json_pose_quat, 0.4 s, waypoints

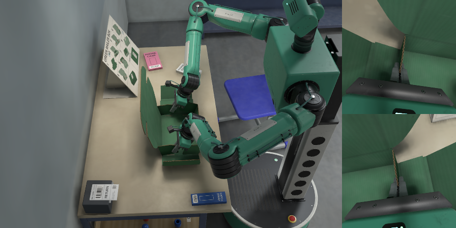R 581 -124 47, 44 0 -90, 1 -100 0, 3. L 579 136 46, 45 0 -89, 1 -100 0, 3. Base. Camera 593 1193 1441, 0 -68 -74, -100 3 -3
{"right": {"position": [0.581, -0.124, 0.047], "rotation": [0.001, -0.974, -0.004, -0.228], "gripper": 0.003}, "left": {"position": [0.579, 0.136, 0.046], "rotation": [0.001, -0.973, -0.004, -0.230], "gripper": 0.003}, "base": [0.000, 0.000, 0.000]}

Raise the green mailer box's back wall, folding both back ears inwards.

{"right": {"position": [0.575, -0.124, 0.027], "rotation": [0.002, -0.985, -0.004, -0.174], "gripper": 0.018}, "left": {"position": [0.573, 0.137, 0.027], "rotation": [0.004, -0.985, -0.004, -0.174], "gripper": 0.004}}
